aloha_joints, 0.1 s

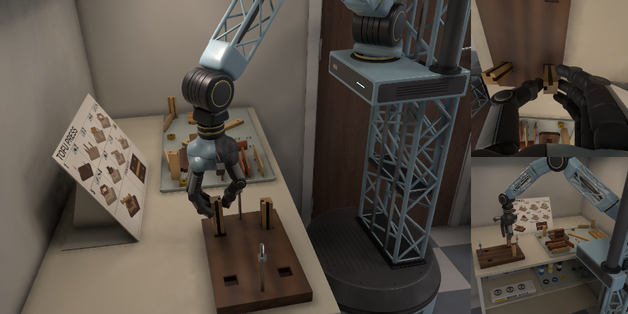R joints -39 50 -3 84 3 46 35, 675 470 124, 0 0 -100, 100 0 0, 22, tips 0 -22 176, 30 20 178, 0 24 178, -30 20 178. Torso joints 580. Camera 752 1290 687, -13 -87 -48, -98 18 -4
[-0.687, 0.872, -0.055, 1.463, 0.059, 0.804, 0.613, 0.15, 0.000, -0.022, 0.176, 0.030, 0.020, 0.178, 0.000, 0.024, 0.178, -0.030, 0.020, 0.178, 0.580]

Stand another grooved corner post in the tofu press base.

[-0.691, 0.871, -0.058, 1.468, 0.058, 0.796, 0.618, 0.05, 0.000, -0.020, 0.175, 0.030, 0.020, 0.178, 0.000, 0.020, 0.177, -0.030, 0.020, 0.178, 0.580]
